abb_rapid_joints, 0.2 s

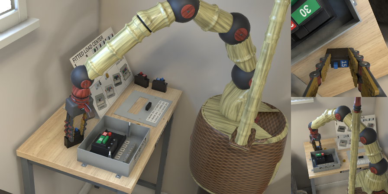R joints -41 29 29 75 -13 43 75, 568 414 67, 16 -7 -98, 41 91 0, 42. Torso joints 266. Camera -97 1357 975, 32 -78 -53, -90 -43 10
MoveAbsJ [-41.2,29.2,28.6,75.2,-13.3,43.5,74.6], vmax, fine, tool0;
g_MoveTo 42.5;
Set_torso [265.7];

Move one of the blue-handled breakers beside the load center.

MoveAbsJ [-41.2,29.4,28.6,75.1,-13.3,43.4,74.6], vmax, fine, tool0;
g_MoveTo 54.6;
